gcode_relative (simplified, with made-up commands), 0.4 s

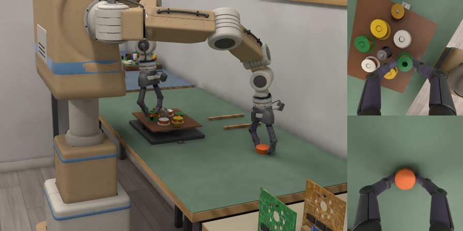R 522 -294 16, 13 1 -99, 9 -100 0, 40, tips 0 -29 145, 0 28 146. L 247 4 80, 6 -13 -99, -91 -42 0, 30, tips 0 23 146, 0 -24 146. Base. Camera -310 -1436 543, 39 87 -30, 92 -40 3

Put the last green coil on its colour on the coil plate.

T1 G91 G1 X0.0 Y0.0 Z0.0 A0.0 B0.0 C0.0 S24.8
T2 G91 G1 X0.0 Y-0.4 Z-14.0 A0.0 B0.0 C0.0 S14.8
